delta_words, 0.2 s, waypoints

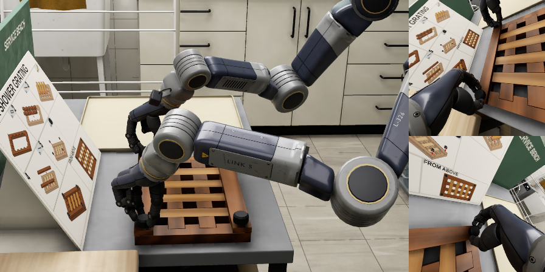R -126 614 1304, 0 100 0, -88 0 48, 23, tips 14 27 124, 24 65 125, 6 65 125, -10 41 57, -22 42 51. L -102 612 1000, 1 100 -1, 69 -1 -72, 23, tips 15 -28 124, 23 -66 125, 6 -66 125, -10 -41 57, -22 -41 52. Base. Camera 1545, 1 41 91, 100 -2 0

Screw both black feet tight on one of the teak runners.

R near 1 cw 24 close 15t502507498i499497499m500496498r501500500l500500499 L down 1 cw 25 close 15t501494499i500503499m500503499r500500500l500500500 B500500500
